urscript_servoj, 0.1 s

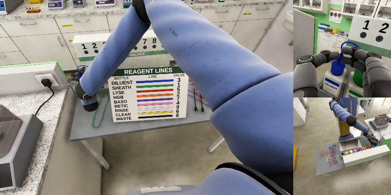R joints 99 -4 -135 102 -38 -92 -105, 858 198 970, 98 22 3, 21 -96 16, 3, tips 0 -18 159, 15 7 162, -15 9 162. Torso joints 698. Base. Camera 130 -22 1509, 62 -16 -77, -25 -97 0
servoj([1.7253, -0.0761, -2.3482, 1.7773, -0.6695, -1.5976, -1.8315])
rq_move(250)
set_thumb([0.000, -0.018, 0.159])
set_index([0.015, 0.007, 0.162])
set_middle([-0.015, 0.009, 0.162])
set_torso([0.698])
set_base([0.000, 0.000, 0.0000])

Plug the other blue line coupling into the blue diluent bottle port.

servoj([1.7182, -0.0815, -2.3569, 1.7712, -0.6678, -1.5999, -1.8276])
rq_move(255)
set_thumb([0.000, -0.004, 0.152])
set_index([0.015, -0.006, 0.154])
set_middle([-0.015, -0.005, 0.155])
set_base([0.000, 0.000, 0.0001])
